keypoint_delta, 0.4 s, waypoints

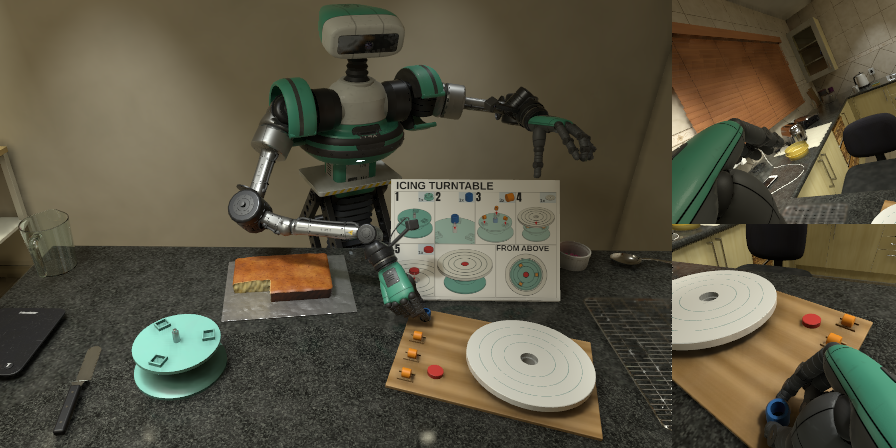R 204 760 967, 59 81 -1, -2 0 -100, 9, tips 15 30 124, 16 63 125, 6 44 67, -10 40 59, -21 39 54. L 475 419 1041, 3 74 -67, -38 63 68, 96, tips 15 12 123, 21 -106 124, 4 -106 125, -13 -107 122, -28 -104 102. Base. Camera 787, 0 48 88, 100 0 0

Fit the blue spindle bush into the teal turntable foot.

R498480502500500487499500504t502519494i502481493m500500497r500501498l500501498 L500500500
